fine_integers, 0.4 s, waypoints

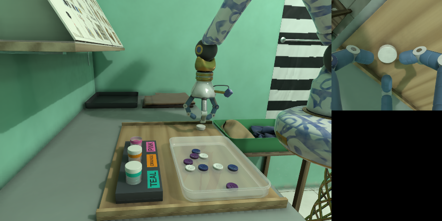R 436 -125 844, 0 0 -100, 89 46 0, 42, tips 0 -29 133, 25 14 133, -25 14 133. Base. Camera 570 591 1092, 0 -96 -28, -100 0 2
43578,-12469,84406,16396,26796,38,4170,0,-2941,13296,2469,1421,13267,-2482,1431,13263,0,0,0

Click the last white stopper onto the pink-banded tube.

43623,-12266,81684,16396,26785,24,4223,0,-2934,13296,2501,1420,13229,-2510,1428,13219,0,-5,-1
